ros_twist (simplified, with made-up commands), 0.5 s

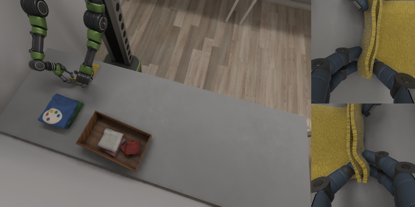R 534 -44 824, 16 53 -83, 98 0 19, 0, tips 0 -9 147, 12 7 147, -12 9 147. L 535 52 823, 16 -53 -83, -98 0 -19, 1, tips 0 8 147, 12 -9 148, -12 -12 147. Base. Camera 887 732 1835, -33 -9 -94, -28 96 1

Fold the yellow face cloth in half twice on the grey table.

right_twist: {linear: {x: -0.003, y: 0.000, z: 0.002}, angular: {x: 0.00, y: 0.00, z: 0.00}}
right_gripper: {position: 0.000}
right_thumb: {thumb_x: 0.000, thumb_y: 0.000, thumb_z: 0.000}
right_index: {index_x: 0.000, index_y: 0.000, index_z: 0.000}
right_middle: {middle_x: 0.000, middle_y: 0.000, middle_z: 0.000}
left_twist: {linear: {x: -0.004, y: -0.001, z: 0.002}, angular: {x: 0.00, y: 0.00, z: 0.00}}
left_gripper: {position: 0.000}
left_thumb: {thumb_x: 0.000, thumb_y: 0.000, thumb_z: 0.000}
left_index: {index_x: 0.000, index_y: 0.000, index_z: 0.000}
left_middle: {middle_x: 0.000, middle_y: 0.000, middle_z: 0.000}
cmd_vel: {linear: {x: 0.000, y: 0.000}, angular: {z: 0.000}}
